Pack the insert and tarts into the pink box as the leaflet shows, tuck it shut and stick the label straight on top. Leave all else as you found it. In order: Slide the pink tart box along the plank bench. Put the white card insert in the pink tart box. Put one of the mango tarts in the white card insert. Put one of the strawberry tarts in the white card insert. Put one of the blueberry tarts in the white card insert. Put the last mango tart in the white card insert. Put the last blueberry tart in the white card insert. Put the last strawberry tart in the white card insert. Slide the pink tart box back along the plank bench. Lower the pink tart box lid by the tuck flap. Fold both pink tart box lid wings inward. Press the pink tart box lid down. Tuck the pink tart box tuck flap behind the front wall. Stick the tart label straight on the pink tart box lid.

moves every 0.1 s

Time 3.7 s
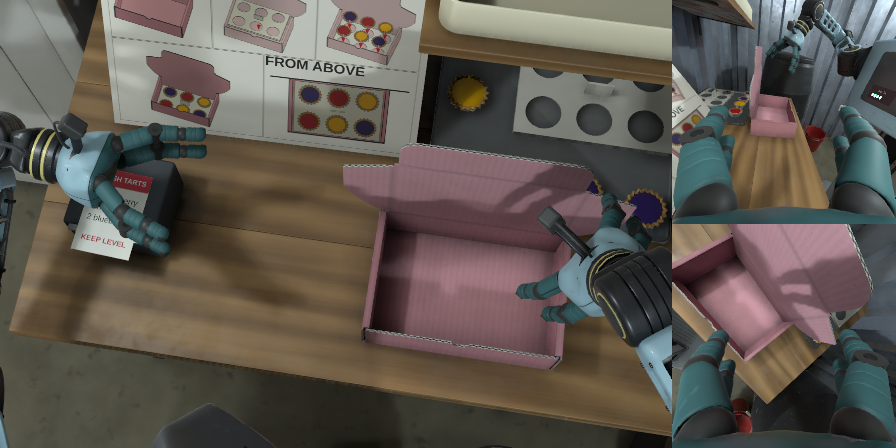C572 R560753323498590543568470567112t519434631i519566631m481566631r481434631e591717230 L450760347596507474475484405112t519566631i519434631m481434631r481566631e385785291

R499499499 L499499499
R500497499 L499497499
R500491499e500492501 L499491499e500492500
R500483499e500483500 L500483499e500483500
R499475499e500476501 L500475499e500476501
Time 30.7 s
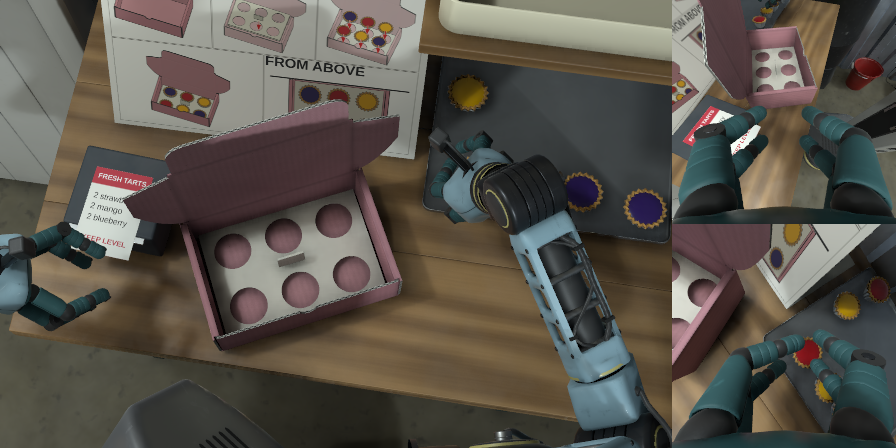C572 R533790362477588542569484570010t519512619i519538631m481539631r481495629e572770272 L423774325576564512515500401036t519526631i519474631m481474631r481526631e347727251

R517508535495520506500
R514509541495520506500
R511508548496519506500
R507506555497516505500
R503504559498513504500
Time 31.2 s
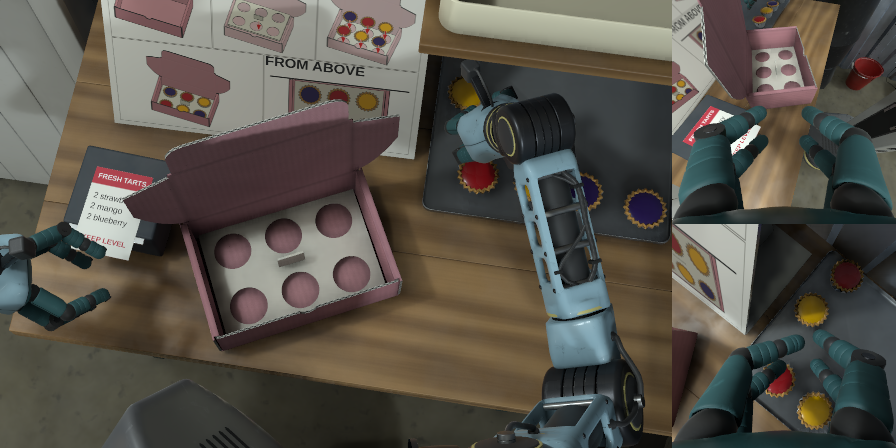C572 R539794383480589541587497549010t519512619i519538631m481539631r481495629e564769286 L423774325576564512515501401036t519526631i519474631m481474631r481526631e347727251

R500502559499510502500
R499501554499508501500
R499500543500506501500
R499499530
R500499516501502500500
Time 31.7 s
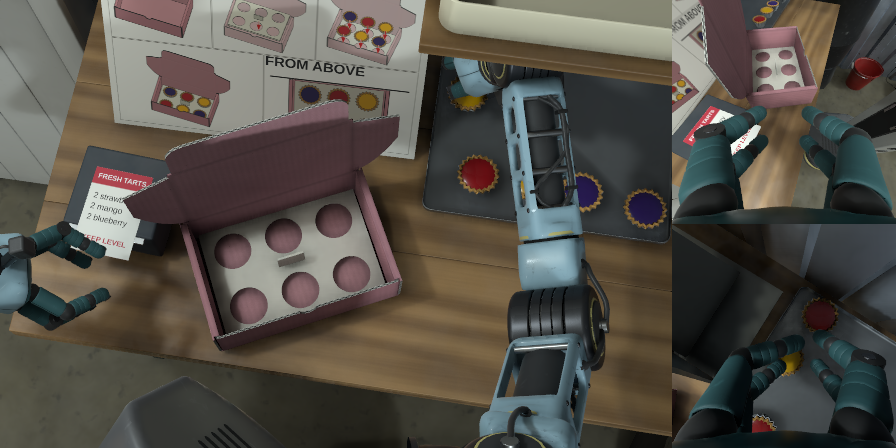C572 R539795403481589541592501540010t519512619i519538631m481539631r481495629e555760305 L423774325576564512515500401036t519526631i519474631m481474631r481526631e347726251

hold
R500499501
hold
hold
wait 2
Rr500489501
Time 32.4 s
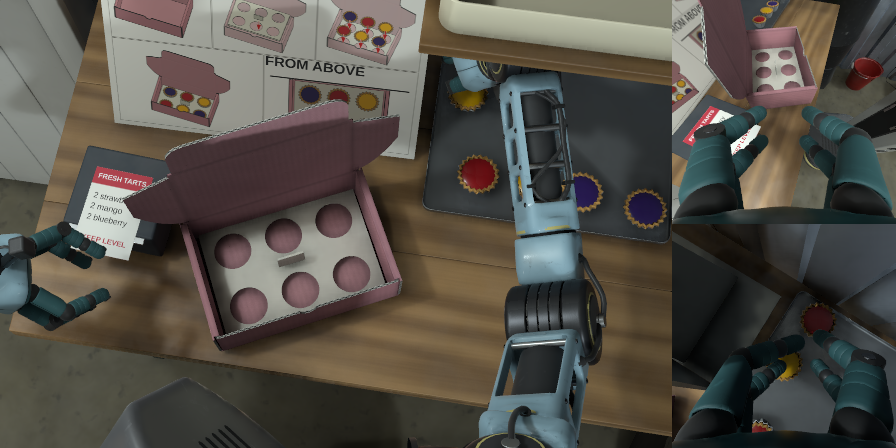C572 R538795404482589541592500540010t519512619i519538631m481539631r481495629e554759306 L423774325576564512515500401036t519526631i519474631m481474631r481526631e347726251

Rr500487502
Rr500487502
Rr500486502
Rr500486501
Rr500486500
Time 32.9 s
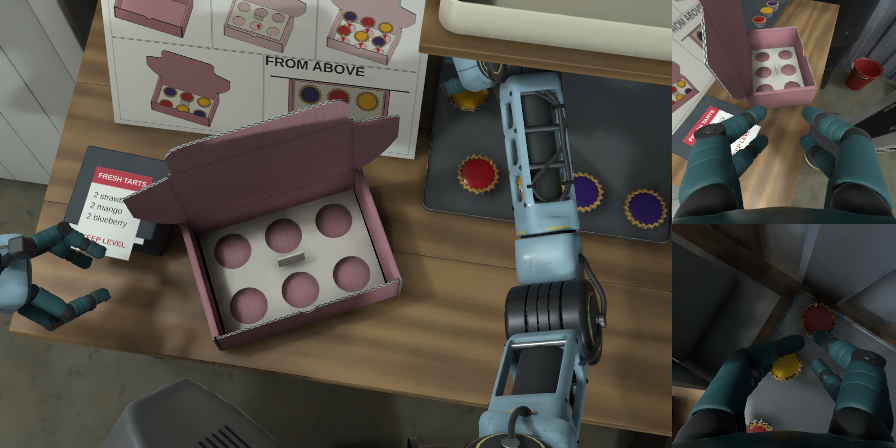C572 R538795404482589542592500540010t519512619i519538631m481539631r481476632e554759306 L423774325576564512515500401036t519526631i519474631m481474631r481526631e347726251

Rr500487499
Rr500489499
hold
hold
hold
